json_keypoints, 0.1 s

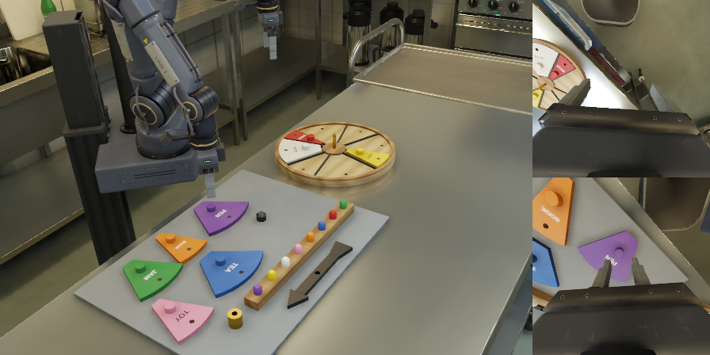R 165 -409 926, 0 0 -100, -2 100 0, 36. L 413 113 1078, 0 0 -100, 0 100 0, 110. Base. Camera 147 -1597 1666, 11 85 -52, 98 -17 -6
{"right": {"points": [165.0, -409.1, 1046.0, 165.7, -437.3, 926.0, 164.3, -381.1, 926.0]}, "left": {"points": [413.1, 113.2, 1198.2, 412.9, 178.3, 1078.3, 412.9, 48.3, 1078.1]}, "base": [0.0, 0.0, 0.000]}

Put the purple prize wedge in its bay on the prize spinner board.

{"right": {"points": [161.7, -412.3, 1033.9, 162.0, -441.0, 914.1, 160.5, -384.8, 913.8]}, "left": {"points": [413.1, 113.2, 1198.1, 413.1, 178.4, 1078.2, 413.1, 48.4, 1078.0]}, "base": [-0.1, 0.0, 0.000]}
